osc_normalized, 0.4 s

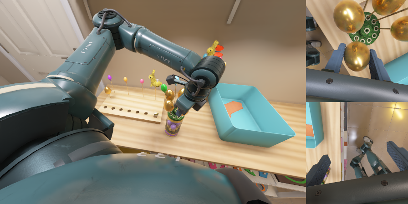R 409 -377 484, -1 0 -100, -70 -72 1, 110. L 386 113 272, 19 17 -97, 97 -18 16, 44. Base. Head 37 46. Camera 94 49 600, 56 42 -72, 60 -80 0

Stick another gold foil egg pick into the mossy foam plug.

[0.000, 0.000, 0.000, 0.000, 0.000, 0.000, -1.00, 0.003, 0.004, -0.019, 0.000, 0.000, 0.000, 0.29, 0.000, 0.000, 0.000, 0.000, 0.000]
